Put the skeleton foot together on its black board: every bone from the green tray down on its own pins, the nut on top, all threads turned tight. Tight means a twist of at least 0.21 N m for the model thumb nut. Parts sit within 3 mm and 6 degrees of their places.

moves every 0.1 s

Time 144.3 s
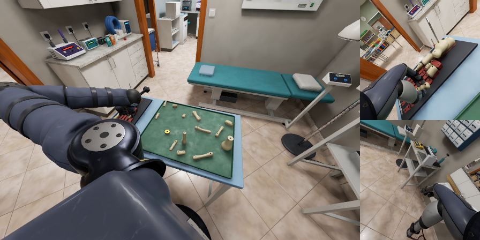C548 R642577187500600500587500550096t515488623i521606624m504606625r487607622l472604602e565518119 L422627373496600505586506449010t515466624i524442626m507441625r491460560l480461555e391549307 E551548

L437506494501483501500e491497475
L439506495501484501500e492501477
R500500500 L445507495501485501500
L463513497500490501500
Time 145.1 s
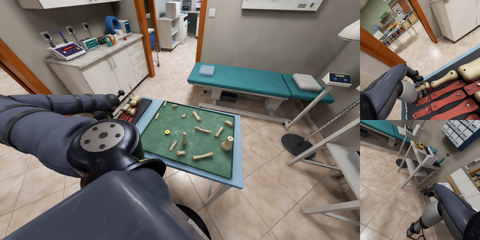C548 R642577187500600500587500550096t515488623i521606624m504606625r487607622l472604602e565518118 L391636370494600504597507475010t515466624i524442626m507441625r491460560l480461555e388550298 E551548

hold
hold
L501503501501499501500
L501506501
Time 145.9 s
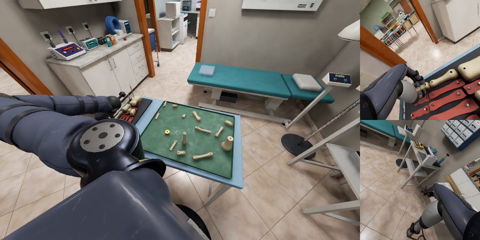C548 R642577187500600500587500550096t515488623i521606624m504606625r487607622l472604602e565518118 L391638370492600505597509476010t515466624i524442626m507441625r491460560l480461555e388551300 E551548

hold
hold
hold
L500502500t500496499i500502499m500502499
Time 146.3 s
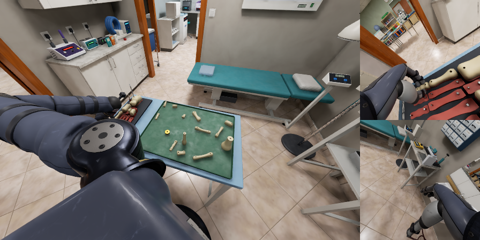C548 R642577187500600500587500550096t515488623i521606624m504606625r487607622l472604602e565518118 L391639370492600505597509476010t515466624i524442626m507441625r491460560l480461555e388551300 E551548

L500503500t499500500i500501500m500501500
Lt500502500i500498500m500498500
Lt500503500i500497500m500497500
Lt500503500i500496500m500496500
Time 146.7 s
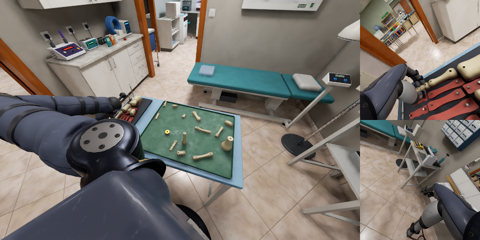C548 R642577187500600500587500550096t515488623i521606624m504606625r487607622l472604602e565518118 L391640370492600505597509476014t515469624i524441626m507439626r491460560l480461555e389551300 E551548

L500499500
L500494500
L501489499t500502500
L501486499t501500500i500497500r500500502l500500501
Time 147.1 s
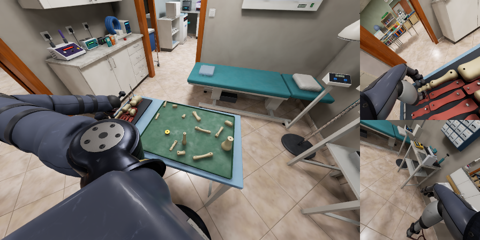C548 R642577187500600500587500550096t515488623i521606624m504606625r487607622l472604602e565518118 L392637370493600505597508476019t515471624i524438626m507437626r491460560l480461555e388550299 E551548

L503485500t500499500i499498499r500500503l500500503
L510485503t500499500r500500504
L519486505r499499503l500500503
L530486508499500499500r499500502
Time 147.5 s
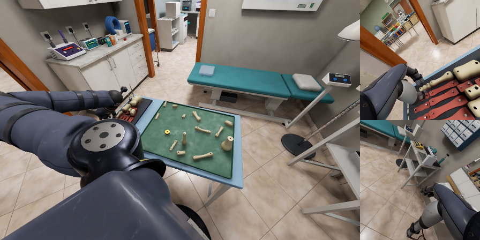C548 R642577187500600500587500550096t515488623i521606624m504606625r487607622l472604602e565518119 L397630371493600505597508476019t515470624i524436625m507437626r490460564l479461559e388549300 E551548

L540484510499500498500r500500502e506506518
L549483512499500498500r500500502e510509526
L557484513498500498500e515508535
L561490514498500498500e521508543
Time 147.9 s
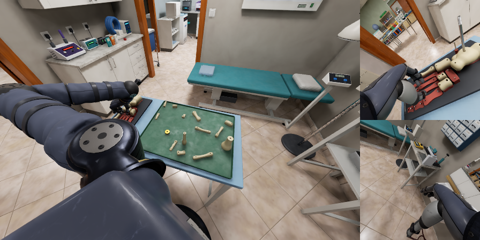C548 R642577187500600500587500550096t515488623i521606624m504606625r487607622l472604602e565518119 L419623377496600503597505476019t515470624i523436625m507437626r490460566l479461559e393552311 E551548

L562497515499500498500
L561507515499500498500
L560515514498500498500
L557519514498500498500
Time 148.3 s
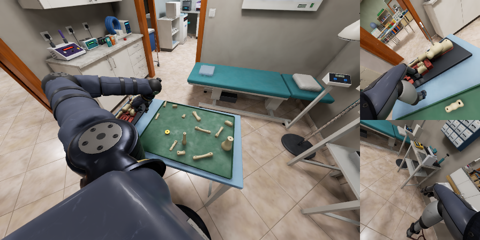C548 R642578187500600500587500550096t515488623i521606624m504606625r487607622l472604602e565518118 L446627383498600501597502476019t515470624i523436625m507437626r490460566l479461559e406554331 E551548

L552520513499500498500
L536521508
L520520504500500499500
L507512501
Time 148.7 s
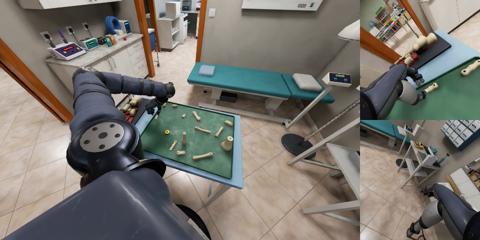C548 R642578187500600500587500550096t515488623i521606624m504606625r487607622l472604602e565518118 L459636386499600500597501476019t515470624i523436625m507437626r490460566l479461559e420556343 E551548

L501504500
hold
R500500499 L500500500
L501501500t500502500i500498500m499498499
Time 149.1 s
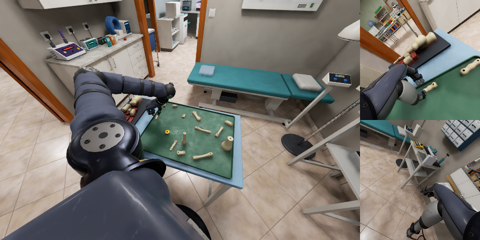C548 R642578187500600500587500550096t515488623i521606624m504606625r487607622l472604602e565518118 L459636386500600501597500476019t515470624i523436625m507436626r490460566l479461559e421556344 E551548

L500508500
R500500501 L499516500499500500500
L499517500m500499500
L500514500
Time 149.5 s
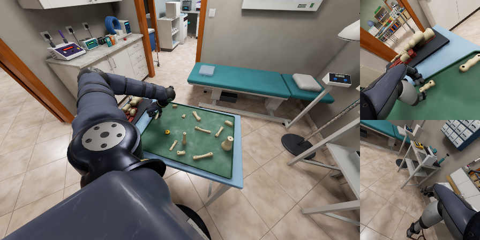C548 R642578187500600500587500550096t515488623i521606624m504606625r487607622l472604602e565518118 L459642386500600500597500476022t515472624i523435625m506435625r490460566l479461559e423557345 E551548

L500508500
Li501498501
Li501497501
Li501496502m500497502
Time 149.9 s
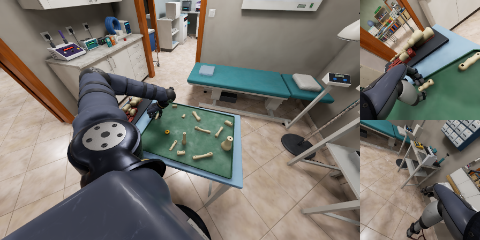C548 R642578187500600500587500550096t515488623i521606624m504606625r487607622l472604602e565518119 L459643386500600500597500476020t515472624i523437624m506436624r490460566l479461559e423557346 E551548

Lt500497500i500500501m500501501
Lt500496500i500502501m500502501
Lt500496500i500504500m500503501
Lt500496500i500504500m500503501
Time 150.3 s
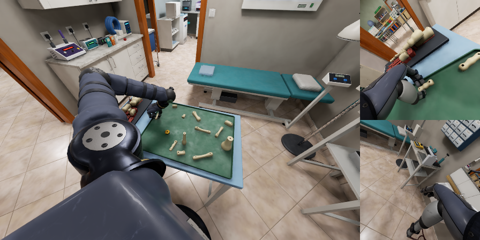C548 R642578187500600500587500550096t515488623i521606624m504606625r487607622l472604602e565518119 L459643386500600500597500476013t515468624i523440625m506441624r490460566l479461559e423557345 E551548

Lt500496500i500505500m500503501
Li500504500m500503501
R500499499 L500501500t500499500i500500499m500499500
Lt501495498i500501499m500501499r500500499l500500499
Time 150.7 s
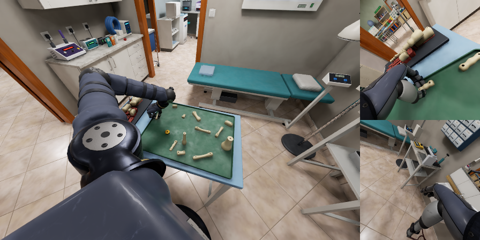C548 R642577187500600500587500550096t515488623i521606624m504606625r487607622l472604602e565518119 L459643386500600500597500476010t515467625i524442625m506443625r490460566l479461559e423557345 E551548

Lt501493498i500502499r500500497l500500497
Lt501493498m500502499
Li499504499r500500497
Lr500500497l501499497
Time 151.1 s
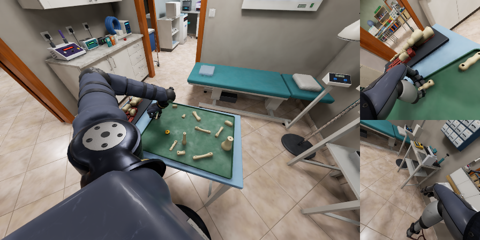C548 R642577187500600500587500550096t515488623i521606624m504606625r487607622l472604602e565518118 L459643386500600500597500476008t515466624i524442625m506443624r490460563l479461557e423557345 E551548

hold
Lr500500498l501501500
Ll501500501
Ll501500501
R500500501 Ll501500501
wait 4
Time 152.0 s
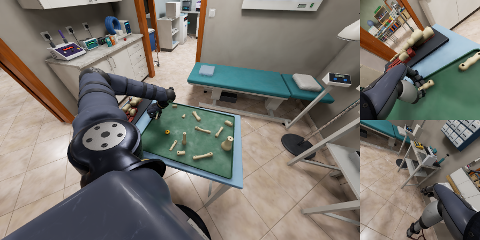C548 R642577187500600500587500550096t515488623i521606624m504606625r487607622l472604602e565518119 L459643386500600500597500476008t515466624i523442625m506443624r490460561l480461556e423557345 E551548

hold
hold
L500495500
L499489500
L498485500
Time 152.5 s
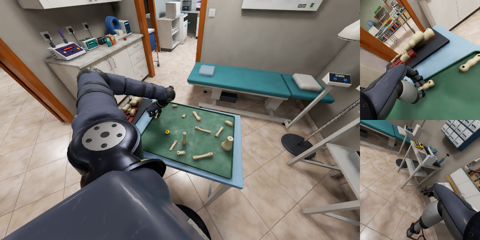C548 R642577187500600500587500550096t515488623i521606624m504606625r487607622l472604602e565518118 L459640386500600500597500476008t515466624i523442625m506443624r490460561l480461556e422556344 E551548

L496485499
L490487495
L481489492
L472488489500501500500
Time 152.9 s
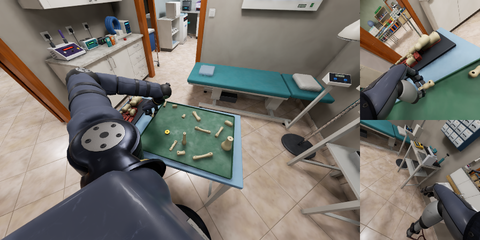C548 R642577187500600500587500550096t515488623i521606624m504606625r487607622l472604602e565518118 L453635384500600500597500476008t515466624i523442625m506443624r490460561l480461556e417555341 E551548

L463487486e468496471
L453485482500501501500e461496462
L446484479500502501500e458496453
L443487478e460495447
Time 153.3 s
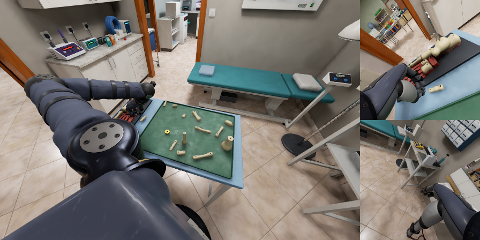C548 R642577187500600500587500550096t515488623i521606624m504606625r487607622l472604602e565518118 L433628376499600500596501473001t516461623i523445624m506444624r490460561l480461556e401553324 E551548

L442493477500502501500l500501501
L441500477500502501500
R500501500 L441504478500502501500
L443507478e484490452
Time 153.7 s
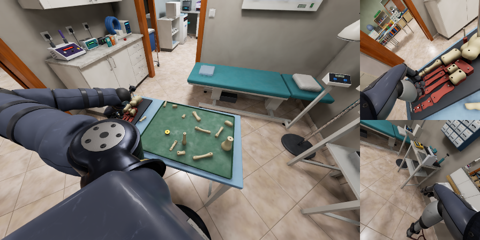C548 R642578187500600500587500550096t515488623i521606624m504606625r487607622l472604602e565518118 L410629367498600500596501471000t516460622i523446624m506444624r490460561l479462557e389549302 E551548

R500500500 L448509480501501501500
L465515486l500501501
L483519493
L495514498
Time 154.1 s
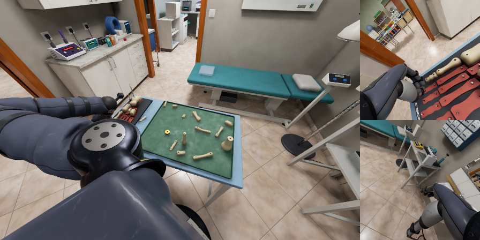C548 R642578187500600500587500550096t515488623i521606624m504606625r487607622l472604602e565518119 L395635361498600501595502470000t516460622i523446624m506444624r490460560l479463557e386547291 E551548

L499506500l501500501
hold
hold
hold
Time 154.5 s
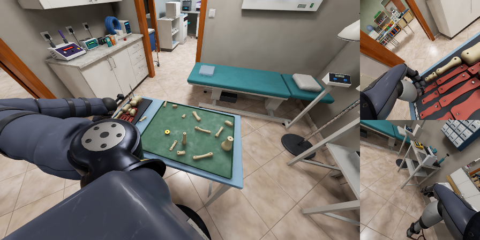C548 R642578187500600500587500550096t515488623i521606624m504606625r487607622l472604602e565518119 L394636361498600501595503470000t516460622i523446624m506444624r490460560l479463558e386547292 E551548

Lt499505502i500493503m500503497l501501500
Lt499519504i500476504m499512485r500500501l501500500
L500500500500501500500t499536504i497463503m499515467r500500502l500499501
Lt500541500i494464499m500508459r500499503
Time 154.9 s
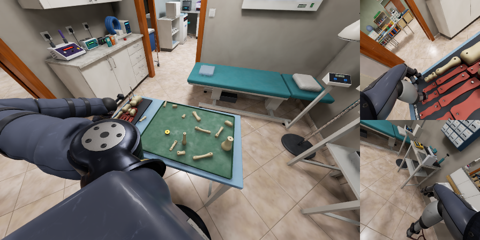C548 R642578187500600500587500550096t515488623i521606624m504606625r487607622l472604602e565518118 L394636361498600501595503470022t515477627i523423629m505456607r490460561l480463558e386547291 E551548

Lt500535497i494472496m501502470r500499503l499498502
Li495484496m501497483r500499503l500499500
Lr500500502l500499500
Lt500503499l500499500
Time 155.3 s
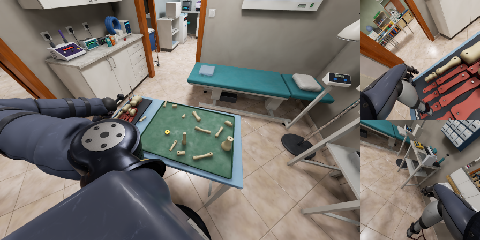C548 R642578187500600500587500550096t515488623i521606624m504606625r487607622l472604602e565518118 L394636361498600501595503469070t515511623i516395624m506457575r490459565l479461559e386547291 E551548

Lr500501501
hold
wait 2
L503497503498502500500t500492502i499508502
L506493505497506501500t500484502i499518502
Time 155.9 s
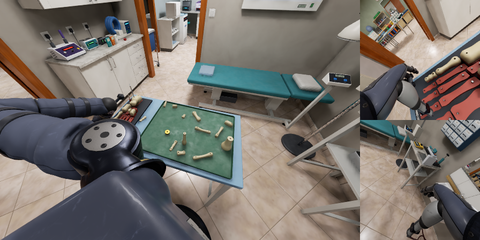C548 R642578187500600500587500550096t515488623i521606624m504606625r487607622l472604602e565518118 L395636361498600500595502468070t515511623i515396624m506457574r490460566l479461559e386547292 E551548

L509492505496510502500t500484501i500517501
L511492505496513502500t500489500i500512500
L514490507495517503500t500492499i500504500
L517488509494520504500i500504500e503493507
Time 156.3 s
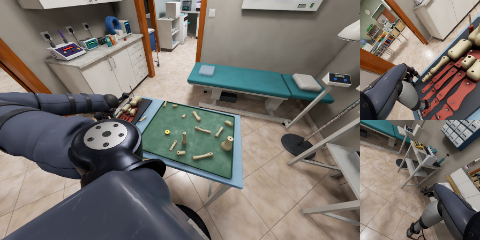C548 R642578187500600500587500550096t515488623i521606624m504606625r487607622l472604602e565518118 L398632363495600495589503454045t515495625i515413625m506457574r490460566l479461559e387544294 E551548

L520486510493523506500t500498500e503493508
L521486511493525507500t500494500i500508500m500500498r500500498l500500498
L522487511493525507500t500499500i500501500m501500500r499500500l501500500
L522489510494525507500i500499500l500500501
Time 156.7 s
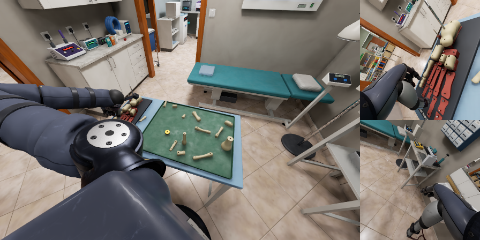C548 R642578187500600500587500550096t515488623i521606624m504606625r487607622l472604602e565518118 L408626368481597488564503423036t515489624i515420625m506457573r490460565l479461558e389540298 E551548

L522492510495525508500m500500501r500500501l500500501
L522495510496525509500
L522498509497525509500
L522500509497525509500e504499510
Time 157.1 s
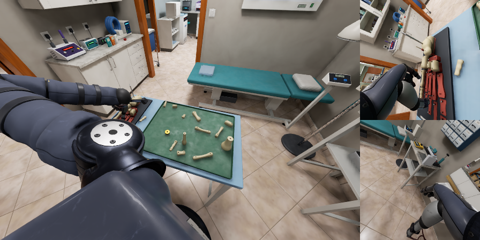C548 R642578187500600500587500550096t515488623i521606624m504606625r487607622l472604602e565518118 L416623372464593492531504405039t515490624i515417625m506457574r490460566l478461560e391537303 E551548

L522503509498525510500
L522506509500525510500
L521509508501525509500
L521512508501526509500
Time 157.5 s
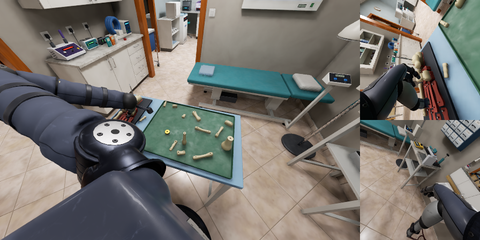C548 R642577187500600500587500550096t515488623i521606624m504606625r487607622l472604602e565518118 L425625376450587507493504400039t515490624i515417625m506457574r490460566l478461559e394537309 E551548

L521513507502526510500
L521514507503525509500
L520513507504524508500
L517513507504522507500
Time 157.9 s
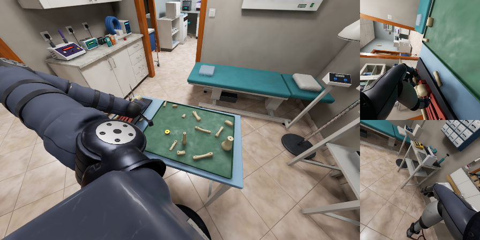C548 R642577187500600500587500550096t515488623i521606624m504606625r487607622l472604602e565518118 L433630380446579527460504408039t515490624i515417625m506457574r490460566l478461559e397538315 E551548

L512516504503516505500
L507518502502509503500
L503512502501504501500
L501504501
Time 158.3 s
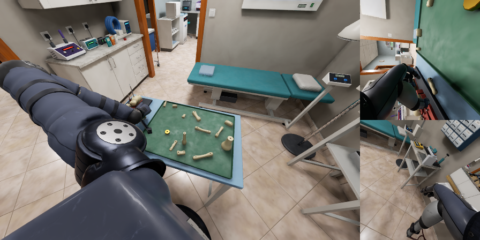C548 R642577187500600500587500550096t515488623i521606624m504606625r487607622l472604602e565518118 L438636382447574541442504419039t515490624i515417625m506457574r490460566l478461559e399541320 E551548

hold
hold
hold
L500504500502500503500
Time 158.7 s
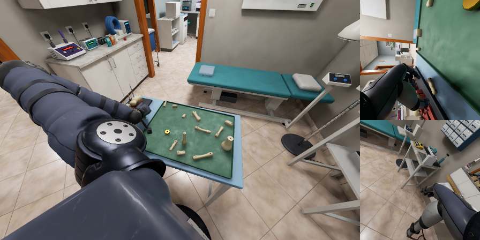C548 R642577187500600500587500550096t515488623i521606624m504606625r487607622l472604602e565518119 L438636383448574541442504419039t515490624i515417625m506457574r490460566l478461559e399541320 E551548

L501508500503500506500
L502512500503500506500
L501514500503499505500
L501514500502499503500
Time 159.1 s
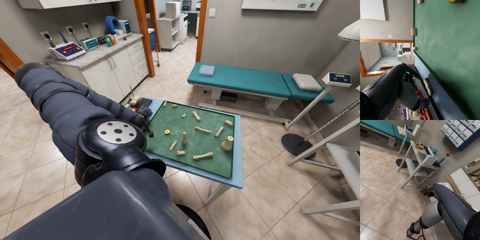C548 R642577187500600500587500550096t515488623i521606624m504606625r487607622l472604602e565518118 L438641383442568544442503419039t515490624i515417625m506457574r490460566l478461559e403545326 E551548

L500512500
L499507500
hold
hold
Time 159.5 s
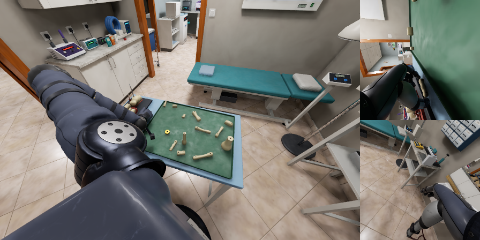C548 R642577187500600500587500550096t515488623i521606624m504606625r487607622l472604602e565518118 L438644383441567545442503419039t515490624i515417625m506457574r490460566l478461559e405547329 E551548

hold
Lt500494500i500505500
hold
Li500505500
Lt500501500i500501500
Lt500497500i500504500
Lt501492499i501508499m500500497r500500498l501500498
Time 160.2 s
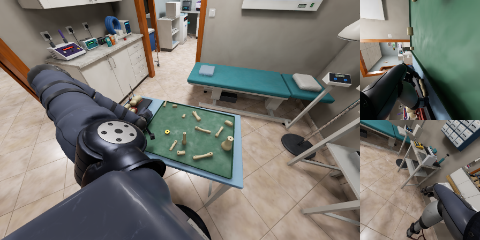C548 R642577187500600500587500550096t515488623i521606624m504606625r487607622l472604602e565518118 L438644383441567544442503419033t515486624i515421625m506457574r490460566l478461559e404547329 E551548

Lt501489499i501510499r500500497
Lt501489499i501510499m500500497l501500497
Li501510499m500500497r500500497
Lm500500497r500500497l501500498
Lt500489499m500500497r500500497l500500498
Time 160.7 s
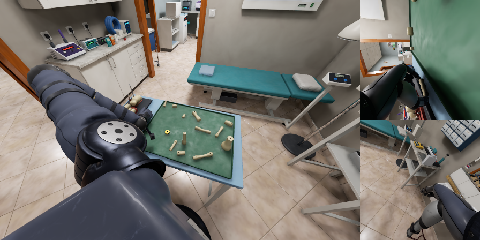C548 R642577187500600500587500550096t515488623i521606624m504606625r487607622l472604602e565518118 L438644383441567544442503419031t515485624i515422625m506456570r490460562l479461556e404547329 E551548

Lm500500497r500500497l500500498
hold
Lm500500498l501500501
hold
Lr500499499
Ll501501501
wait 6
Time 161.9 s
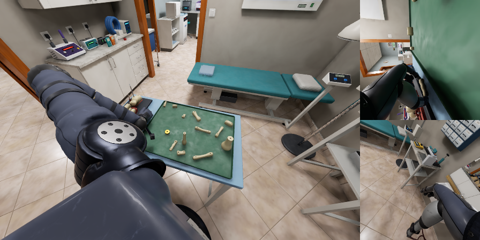C548 R642577187500600500587500550096t515488623i521606624m504606625r487607622l472604602e565518118 L438644383441567544442503419031t515485624i515422625m506456566r491460559l480462556e404547329 E551548

L500494500
L501489500
L502488500499499498500
L504489501497497496500
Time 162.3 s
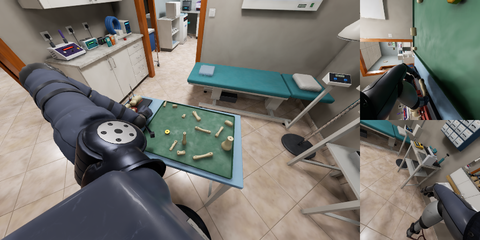C548 R642577187500600500587500550096t515488623i521606624m504606625r487607622l472604602e565518118 L438641383441568544442503418031t515485624i515422625m506456566r491460559l480462556e403545326 E551548

L508492502494493492500
L513495503492490487500e495501494
L515496505491488483500e495502494
L517496505490486480500e497502496
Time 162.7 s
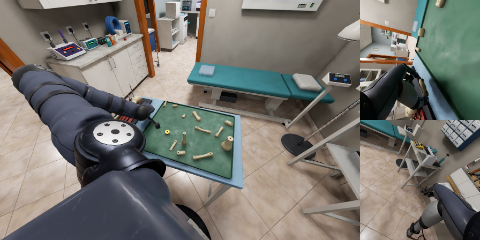C548 R642577187500600500587500550096t515488623i521606624m504606625r487607622l472604602e565518118 L444639383452584525457503410031t515485624i515422625m506456566r491460559l480462556e401545324 E551548

R500500500 L518496504490485479500e499502498
L518496504492485478500e499503498
L517497504493486478500e498504497
L517497504494486477500
